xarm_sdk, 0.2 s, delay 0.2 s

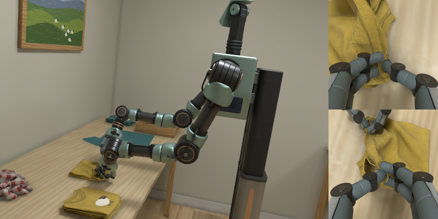R 591 -48 83, 14 47 -87, 94 22 27, 0, tips 0 -4 142, 12 3 144, -12 5 145. L 554 52 22, 31 -52 -80, -94 -4 -34, 0, tips 0 6 142, 12 -8 144, -12 -8 144. Base. Camera 91 1359 646, 16 -97 -19, -98 -19 12
right.set_servo_cartesian([590.6, -47.5, 83.1, 162.6, -24.4, 110.9])
right.set_gripper_position(0)
right.move_thumb(0.0, -3.7, 141.9)
right.move_index(11.5, 2.9, 143.9)
right.move_middle(-11.5, 4.8, 144.5)
left.set_servo_cartesian([554.3, 52.3, 22.1, -156.9, -29.8, -99.7])
left.set_gripper_position(0)
left.move_thumb(0.0, 6.1, 142.2)
left.move_index(11.5, -7.6, 144.5)
left.move_middle(-11.5, -7.6, 144.3)
base.move(0.0, 0.0, 0.0)

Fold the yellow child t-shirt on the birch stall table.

right.set_servo_cartesian([595.1, -48.3, 89.7, 161.2, -24.5, 109.3])
right.move_thumb(0.0, 13.4, 131.7)
right.move_index(11.5, -9.3, 137.6)
right.move_middle(-11.5, -10.8, 137.1)
left.set_servo_cartesian([562.9, 55.1, 54.0, -156.5, -28.4, -104.7])
left.move_thumb(0.0, -4.0, 137.2)
left.move_index(11.5, 1.4, 141.0)
left.move_middle(-11.5, 1.5, 140.8)
